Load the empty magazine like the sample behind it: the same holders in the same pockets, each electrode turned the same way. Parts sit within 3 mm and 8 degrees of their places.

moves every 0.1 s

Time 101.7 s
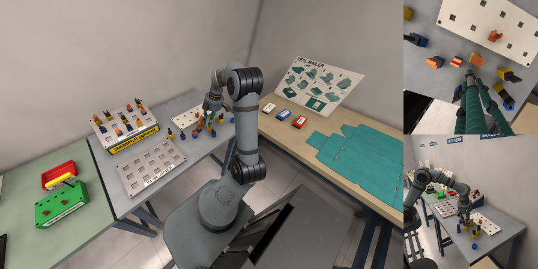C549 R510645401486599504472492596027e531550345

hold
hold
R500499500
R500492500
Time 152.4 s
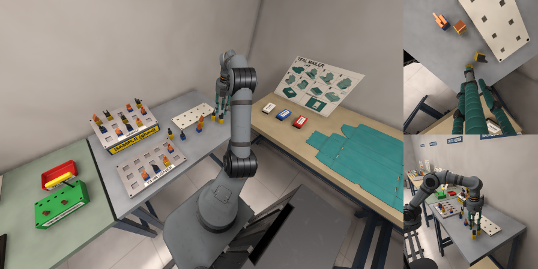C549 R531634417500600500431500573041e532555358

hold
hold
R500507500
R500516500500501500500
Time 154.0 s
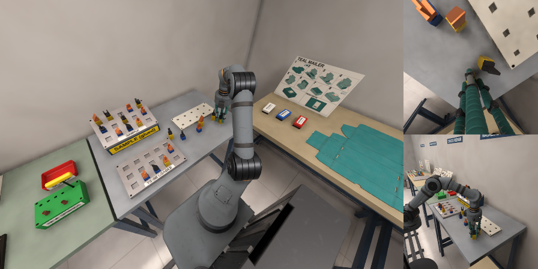C549 R531652416500600500432500573031e534560361

R500500500500500500490
R500498500
R499491500
R498481499500502500500
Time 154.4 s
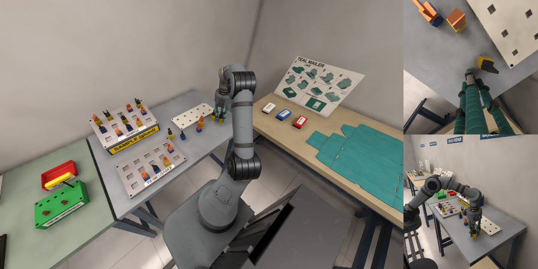C549 R531649416500600500432500574031e534559360

R495469496500505500500
R490460493500509500500
R481461488500514500500
R474467484500519500500
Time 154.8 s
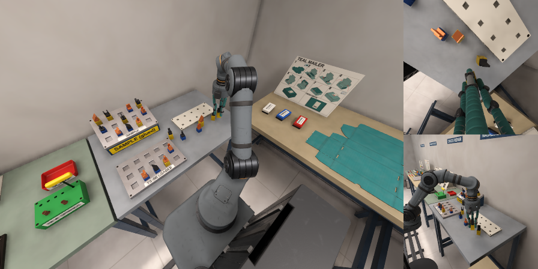C549 R525633413500600501446499584031e531553355

R470476482499523500500
R469485481499525501500
R469491481499526501500
R470494481499527501500
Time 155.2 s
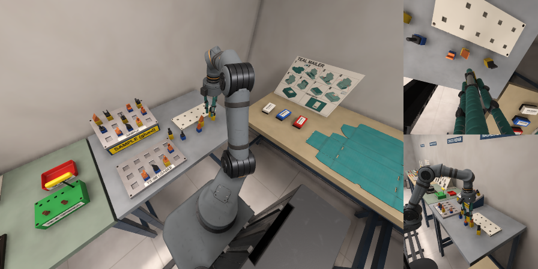C549 R512627405500600501482499598031e525548347

R470497482499528501500
R471499483499528501500e491497491
R473499485499528500500
R474499485499527500500
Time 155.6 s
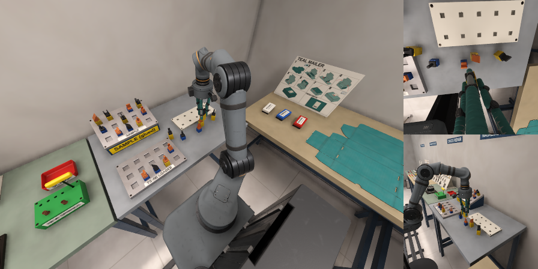C549 R499626398500600500525500597031e520546343

R473500485500527501500
R473500485500528501500
R474499485499528501500
R474499486499528501500
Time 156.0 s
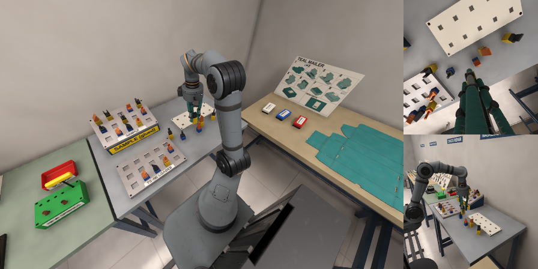C549 R488626391500600500562500578031e515544340

R474500486499527501500
R473500485500527500500
R473499484500527500500
R473499485500527501500
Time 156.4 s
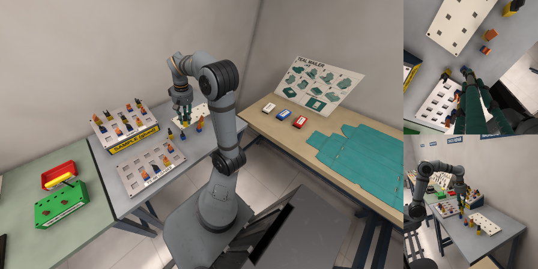C549 R476626385500600501589500546031e510543337

R472500484499528501500
R472501483499528501500
R470502482499528501500
R469504481500527500500e486502498
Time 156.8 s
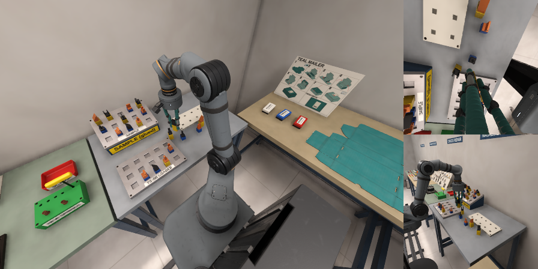C549 R463627377499600500600501505031e504542335

R468508480500526500500
R469512480500525501500
R472518483499521501500
R477523486499516501500
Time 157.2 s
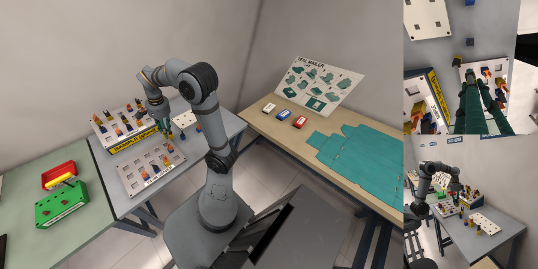C549 R450634369500600500596500472031e496544335

R486523492500509501500
R494518496500504501500
R499509499500502501500
hold
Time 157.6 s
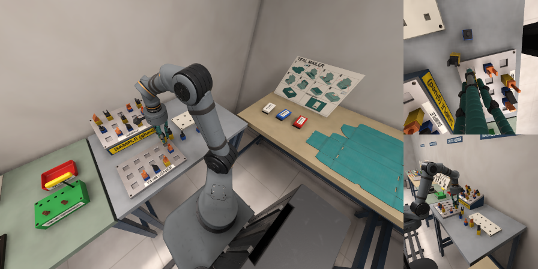C549 R447640368499600500594501465031e492545335

hold
R501507500
R502514500500500499500
R502514500
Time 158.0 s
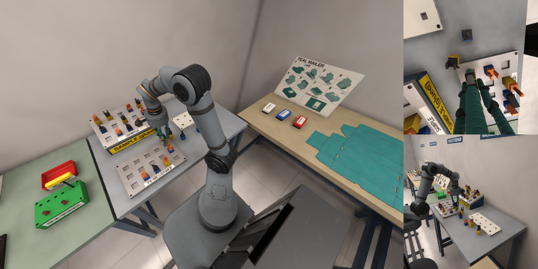C549 R448644368500600500594500465031e491546336

R501511500
R501508500
R500506500
R500505500
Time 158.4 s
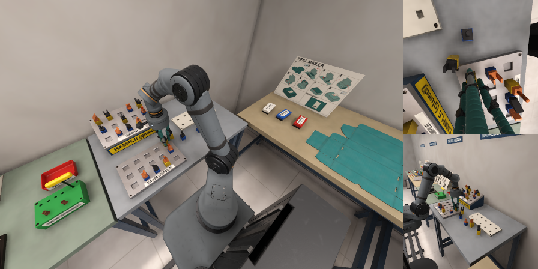C549 R448647368500600500594500465031e490547337

R500505500
R500506501
R500505501
hold
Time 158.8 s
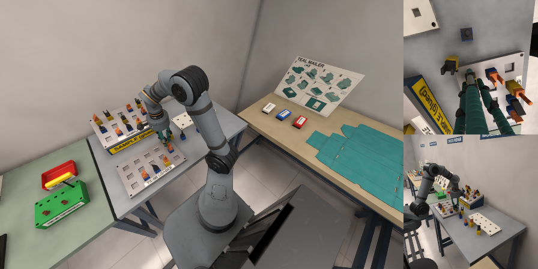C549 R448649368500600500594500465031e490547338

hold
R500502501501500499510
R500502501501500499508
hold
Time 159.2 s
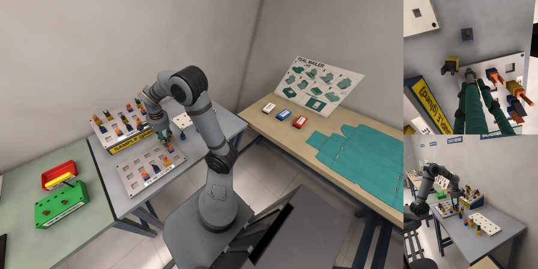C549 R448650368501600500594499465038e489547338

hold
R500498500
R500490500
R500480500
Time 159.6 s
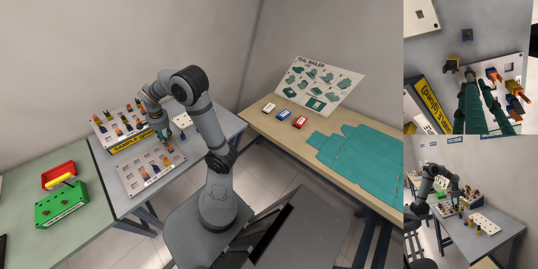C549 R448647368501600501594499465039e490547337

R503468501500499500500
R506459505500498500500
R515457513500496500500
R526461521499494500500
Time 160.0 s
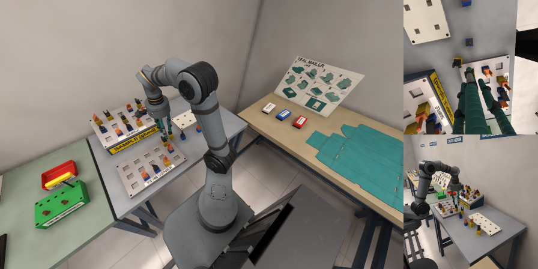C549 R453629372500600501595500470039e496543334

R536471529499492499500
R541481535500490499500
R544491537500488499500
R545497536500487499503
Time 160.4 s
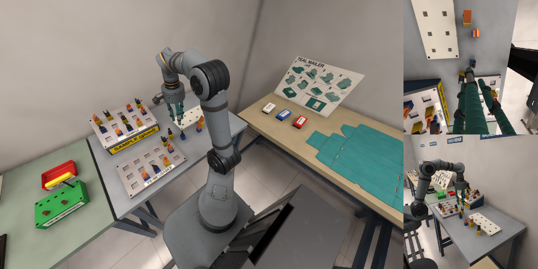C549 R471622386500600500599500486039e504543338

R545499535500487499500
R543499533500487499500
R543500534501486499500
R544500534501486500500e518510520
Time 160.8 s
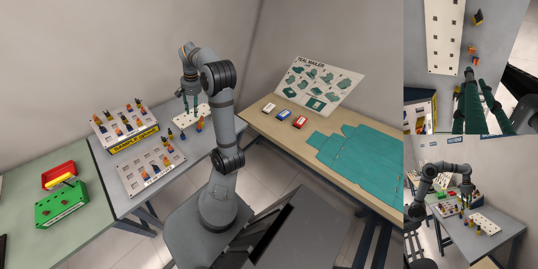C549 R490622401500600500600500506042e511545345

R544500535501487500500e518512523
R545502536501487499500e516514526
R544505536501488499500
R542509535500489500500
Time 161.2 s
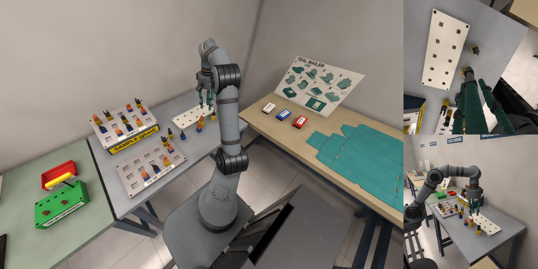C549 R509623416500600500597500525042e518552357

R537515531500491500500
R530521526501493499500
R517521516
R507517508
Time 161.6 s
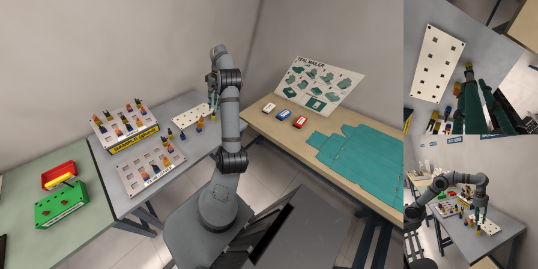C549 R521632425500600499595500533042e523560367

R501509502501499500500
R500503500
hold
hold
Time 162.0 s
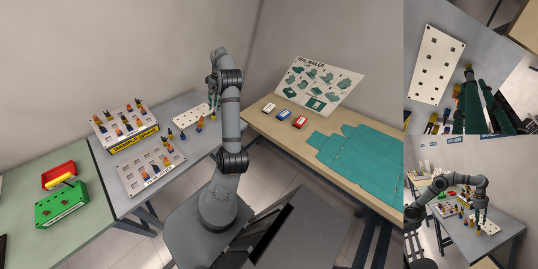C549 R521633426500600500594500534042e524560367

hold
hold
R499507501500501500500
R498516502500502500500
R498525502
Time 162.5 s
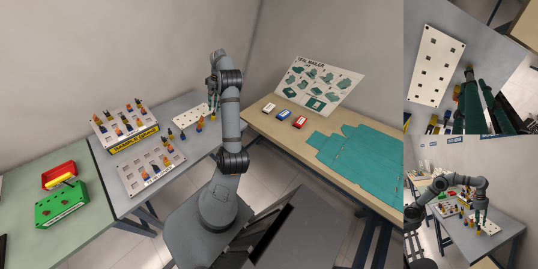C549 R520637426500600500595500532042e524561367

R499531501
R500530500
R501524500501501500500
R500516500
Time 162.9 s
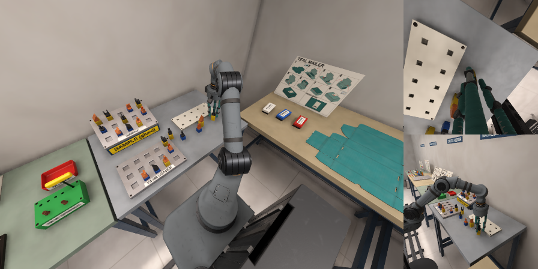C549 R520649426500600500595500531042e524563369

R500510500500500500482
R500505500
hold
hold
